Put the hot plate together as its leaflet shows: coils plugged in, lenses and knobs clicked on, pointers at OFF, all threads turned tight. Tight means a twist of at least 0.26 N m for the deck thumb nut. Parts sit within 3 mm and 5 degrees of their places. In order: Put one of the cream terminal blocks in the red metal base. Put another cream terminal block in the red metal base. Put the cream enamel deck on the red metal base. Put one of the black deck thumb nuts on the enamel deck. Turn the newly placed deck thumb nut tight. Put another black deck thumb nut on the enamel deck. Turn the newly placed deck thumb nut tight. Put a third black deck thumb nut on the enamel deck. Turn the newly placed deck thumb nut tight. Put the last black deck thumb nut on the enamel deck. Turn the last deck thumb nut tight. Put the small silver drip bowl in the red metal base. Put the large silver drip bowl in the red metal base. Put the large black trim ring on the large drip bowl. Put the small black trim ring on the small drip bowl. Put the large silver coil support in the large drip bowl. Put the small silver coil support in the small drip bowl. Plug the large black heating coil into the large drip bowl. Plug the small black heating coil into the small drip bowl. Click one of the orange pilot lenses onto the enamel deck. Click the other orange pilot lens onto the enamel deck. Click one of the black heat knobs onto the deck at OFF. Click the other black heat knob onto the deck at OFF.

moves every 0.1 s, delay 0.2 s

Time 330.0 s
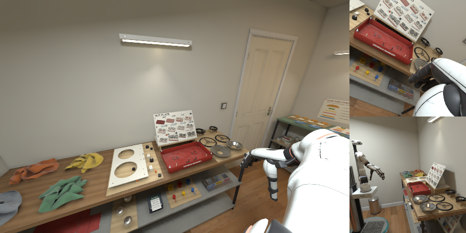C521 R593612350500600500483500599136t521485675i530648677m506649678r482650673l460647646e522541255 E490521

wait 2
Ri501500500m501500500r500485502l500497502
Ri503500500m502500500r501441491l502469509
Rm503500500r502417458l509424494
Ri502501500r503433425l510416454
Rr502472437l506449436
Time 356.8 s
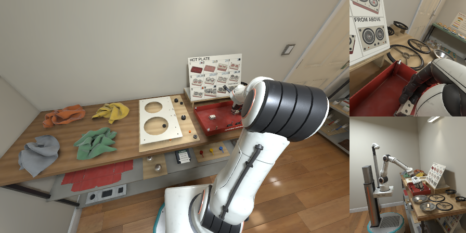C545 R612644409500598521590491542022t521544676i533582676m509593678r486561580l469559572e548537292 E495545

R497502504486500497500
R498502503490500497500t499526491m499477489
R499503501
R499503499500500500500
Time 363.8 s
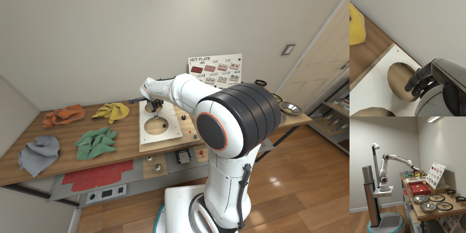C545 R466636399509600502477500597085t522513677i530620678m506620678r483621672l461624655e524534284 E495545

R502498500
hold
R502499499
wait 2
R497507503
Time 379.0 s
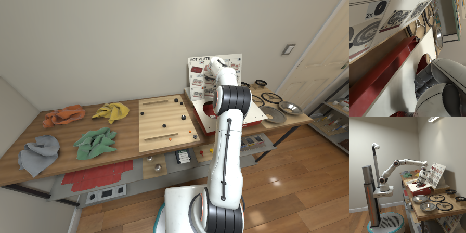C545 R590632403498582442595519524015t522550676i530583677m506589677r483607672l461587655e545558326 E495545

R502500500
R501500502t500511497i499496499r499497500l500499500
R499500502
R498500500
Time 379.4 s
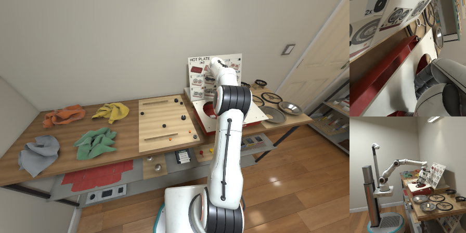C545 R590633403498581442595519523015t522550676i530584678m506589677r483607672l461587655e546559327 E495545

R498500498
hold
R499500498
R500501498
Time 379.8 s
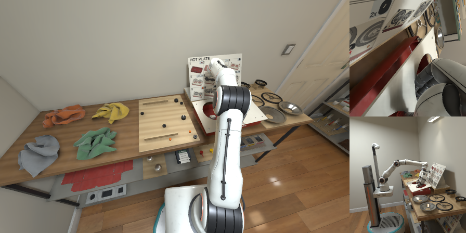C545 R590634404498582442595519524014t522550676i529583677m506589677r482607672l461587655e546559327 E495545

hold
hold
hold
R500504498503501501500
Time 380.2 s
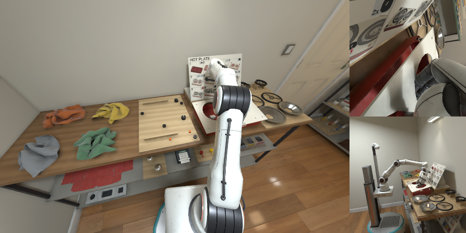C545 R590635403498582442595519524014t522550676i529583677m506589677r482607672l461587655e546559327 E495545

R500510497506501503500
R499510497506500503500
R499508497506500502500
R500508496507501501500t499510497m500499501l500499500
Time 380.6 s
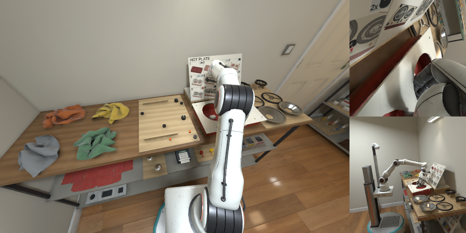C545 R590639403496585447595521525013t522551676i529583677m506587676r482607672l461587655e546556324 E495545

R500507496507501501500
Rt498509497i500495498m500499500
R500499498t498508498r501496499
Ri500494499
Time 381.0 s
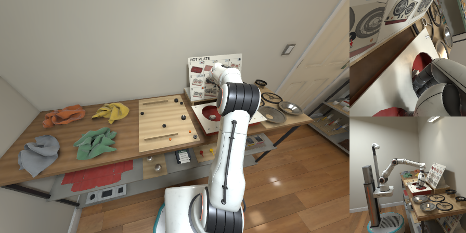C545 R590642403494588453594521526010t522553675i529584677m506586677r482605672l461586655e546553320 E495545

Ri500495499
R500500498501500500500t499506498i500496499r500498500
R500499498502500499500t500502499i500498499r500499500
R500498498503500498500t500499500i500501500m500501500r500501500l500501500
R500497499504500497500t500499500i500502500m500502500r500503500l500502500
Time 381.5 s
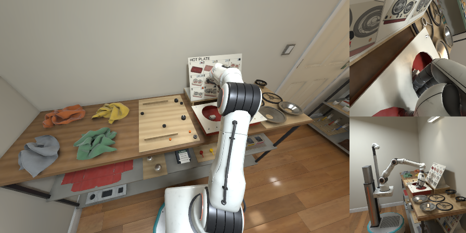C545 R589642403493589454594521526009t522553675i530583677m506585676r483603671l461586655e546553320 E495545

R500496499504500496500t500498500i500502500m500503500r500503500l500503500
R500496499504501495500t500498500i500502500m500503500r500503500l500503500
R500496499505501494500t500493500i500506500m500506501r500506500l500507500
R500496499505500494500t499484500i500514500m500512501r499512501l501512500
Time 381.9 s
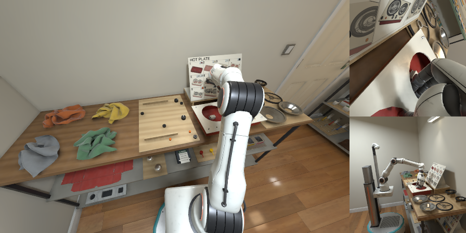C545 R590642403498591459595515527015t522550676i530586677m506588676r483607672l461588655e545550318 E495545

R500496498505500495500t499478500i500517500m500516501r499516501l501515500
R501498498504501496500t499479501i500518501m500518501r500518500l500518500
R501498499504501496500t500484501i500515501m500516501r500514500l499518500
R500498499503500496500i500509500m500509500r500507500l499511500
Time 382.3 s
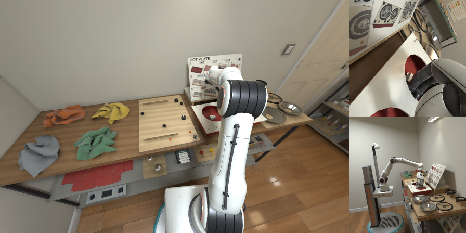C545 R590641403505594466596505527051t521531676i530602678m506603677r482623673l462603655e543547314 E495545

R500496499502500497500m500503500r500501500l500505500
R500489499t500498500r500497500
R500480498502500501500r500496500
R499471494507500502500r500495500
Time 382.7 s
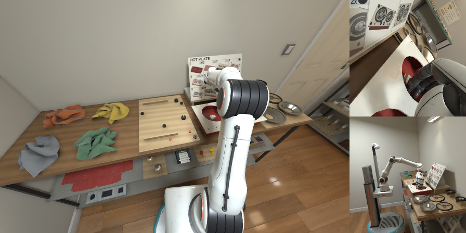C545 R591639404509595470596499526074t521519677i530614678m506615678r482632673l461618655e542545311 E495545

R498466489512500503500r500496500
R497466488514500504500r500496500
R497471489513500504500r500496500
R499483494507500502500r500495500
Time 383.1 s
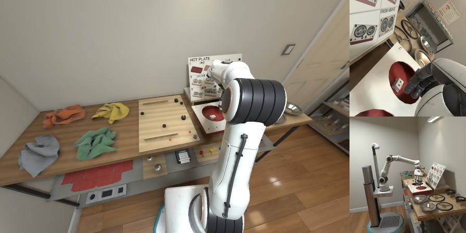C545 R590625401505599485596499527075t521518677i530614678m506615678r482626673l461618655e541538297 E495545

Rr500495500
Rr500496500
Rr500496500
Ri500501500r500497500
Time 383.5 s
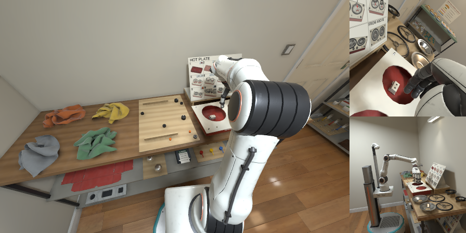C545 R589621400503600491596499527075t521518677i530614678m506615678r482620673l461618655e540536292 E495545

Rt500496500i500506501m500502500r500496500
Rt500486501i501515502m501510501r500478493l501493500
Rt500475500i503526500m502522501r502449467l505462490
Rt501473499i503525499m503528500r503447440l509441463
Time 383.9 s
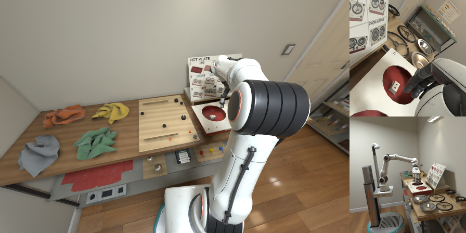C545 R589621400503600491596499526086t521513677i530622679m506619678r482609671l461616656e540536292 E495545

Rt500481498i502513499m502522499r500468439l507452435
Rt500491498i501506498r501492465l503481449
Rr501499488l501498475
Rr501500497
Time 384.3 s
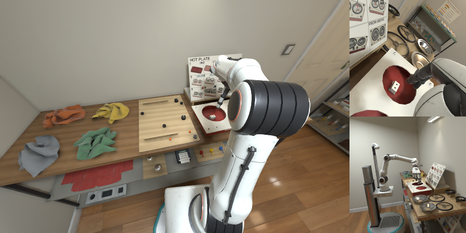C545 R589621400503600491596499526136t521485675i533645678m509648678r485556602l470554594e540536292 E495545

Ri500501500r501500497l501500497
Rr500500497l501500497
Rr500500497l500500497
R494498497500498500500t500510502i500492501m500496500r500501496l500501497
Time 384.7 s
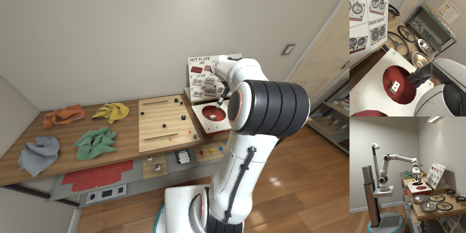C545 R589621400503600491596499526136t521484675i534649677m509649678r486556598l470555588e540536292 E495545

R482497494501492500500t500515502i500488501m500490500
R468495491501485500500t500515501i500488500m500488500
R456494487501480501500t500510500i500489500m500488500
R449494486501478501500t500510500i500488500m500488500
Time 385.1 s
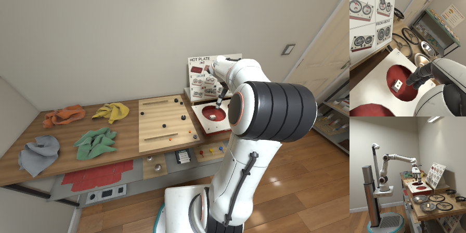C545 R581621398504600492592499538117t521499677i534636678m509639678r486557594l470556585e538534286 E495545

R446495485501477502500t500511500i500488500m500488500
R447497486501478502500t500511500i500489500m500488500
R445498485501478502500t500509500i500488500m500488500
R445499485501478503500t500509500i500488500m500488500
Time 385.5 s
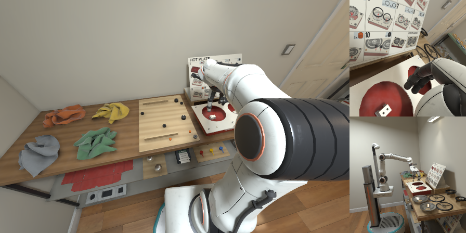C545 R559619393506600495574499567089t521512677i533621678m509623678r486557594l470556585e536531269 E495545

R445499486501479503500t500508500i500488500m500488500
R447500486500480503500t500509500i500488500m500488500
R446500486500479503500t500509500i500488500m500488500
R446500486500479503500t500510500i500495500m500488500
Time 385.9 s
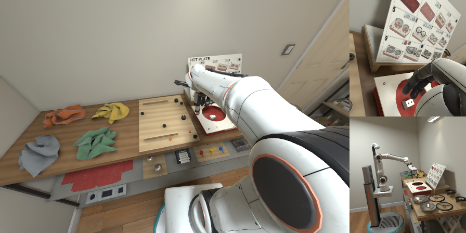C545 R535619387506600498549499587062t521523677i534605678m509607678r486557594l470556585e537531258 E495545

R446502486500479503500t500511500i500495500m500495500
R446506487500478503500t500500499i500498500
R449513488499479503500t500504499i500494499m500496499r500500499l500500499
R451521488499479504500t500504500i500498500m500497500r500501500l500499500
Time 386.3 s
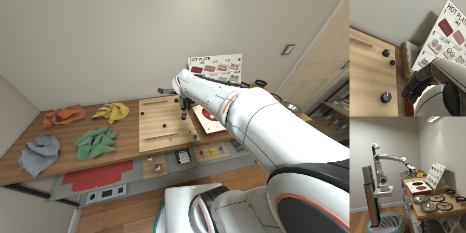C545 R511620381505600500519499598042t521534677i533597678m509598678r486557594l470556585e540532253 E495545

R454527488499479504500t500505499m500498499l500500499
R460529489500481503500t500499500m500501500r500500501l500500501
R469528492500485503500t500501500
R480522495500490503500
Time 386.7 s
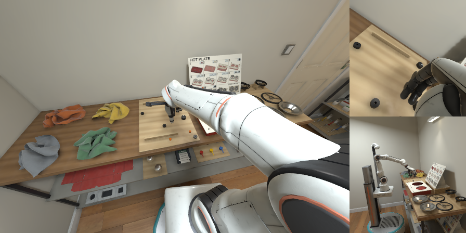C545 R490631376503600501488500599037t522537676i534595678m509595677r486557594l470556584e540531256 E495545

R491510498500495503500
R498502499
hold
hold
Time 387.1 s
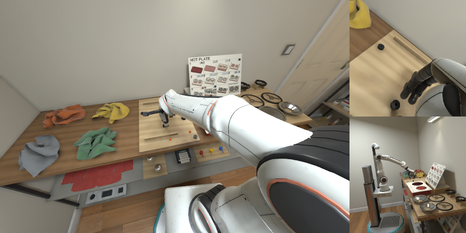C545 R485637375501600501478500598036t522538676i534595678m509595678r486557594l469555585e539531258 E495545

hold
hold
R501500501
hold
hold
